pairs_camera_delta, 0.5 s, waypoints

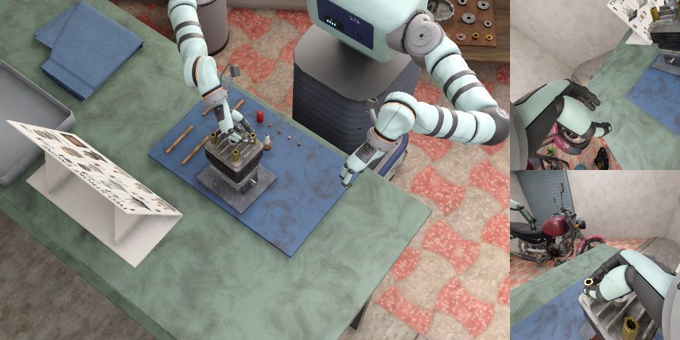R -10 -85 1736, 77 43 48, -19 86 -47, 1, tips 12 29 104, 13 49 105, 5 37 57. L 232 12 1627, 2 49 87, 74 -59 31, 34, tips 13 -16 104, 17 -63 105, 4 -63 105. Base. Camera 1719, -2 -48 -87

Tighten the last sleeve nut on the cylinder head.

R: position x=+0 y=-1 z=+1 rotation rx=+0.2 ry=+8.9 rz=+17.1 grip=-1 thumb thumb_x=+6 thumb_y=+29 thumb_z=-15 index index_x=+6 index_y=-30 index_z=-18 middle middle_x=+0 middle_y=+1 middle_z=-4 | L: position x=+0 y=-1 z=+0 grip=-1 thumb thumb_x=+0 thumb_y=+0 thumb_z=+0 index index_x=+0 index_y=+0 index_z=+0 middle middle_x=+0 middle_y=+1 middle_z=+0 | base forward=+0 left=+0 turn_left=+0.0
